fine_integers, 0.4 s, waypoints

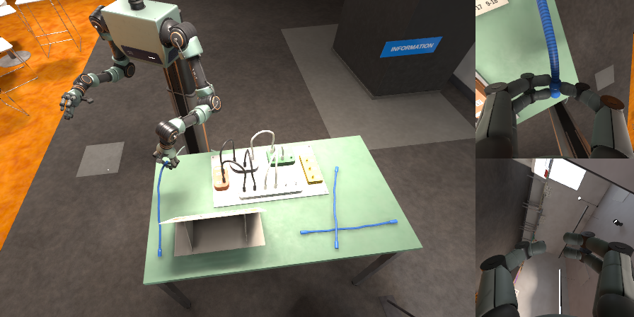R 533 -161 421, 90 44 -1, -17 36 92, 23, tips 0 -20 129, 12 19 131, -12 20 131. L 480 297 215, 11 -25 -96, 10 -96 26, 10, tips 0 15 130, 12 -12 130, -12 -12 132. Base. Camera 988 961 1188, -55 -29 -78, -43 90 -4
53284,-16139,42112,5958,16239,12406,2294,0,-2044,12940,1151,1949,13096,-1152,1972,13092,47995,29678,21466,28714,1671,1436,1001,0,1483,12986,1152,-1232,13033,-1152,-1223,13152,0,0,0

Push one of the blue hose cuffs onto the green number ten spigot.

53295,-16104,42107,5969,16240,12398,2290,0,-2028,12945,1152,1940,13104,-1152,1981,13084,48994,35606,27423,28541,-2760,2568,0,0,274,12279,1151,-320,12604,-1152,-32,12546,-4,8,-1
